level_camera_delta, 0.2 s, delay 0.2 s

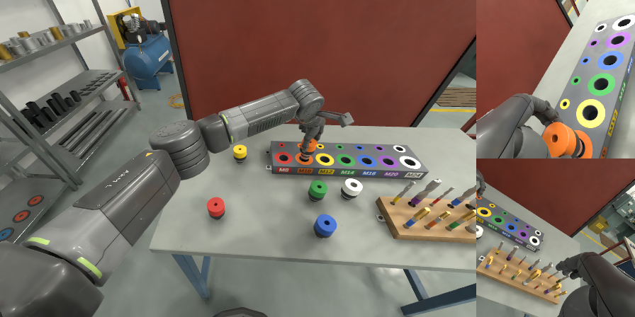R 565 180 102, 0 100 0, 24 0 97, 96, tips 15 -12 123, 21 106 124, 4 106 125, -13 107 122, -28 104 102. L 230 423 496, 0 100 -1, -64 -1 -77, 40, tips 16 -18 125, 24 -73 125, 6 -73 126, -10 -43 56, -22 -42 51. Base. Head 14 42. Camera 534, -1 70 71, 100 1 0

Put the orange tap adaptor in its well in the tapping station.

R500500500 L500514502501500499485t502470492i498514497m499515495r500500500l500500500
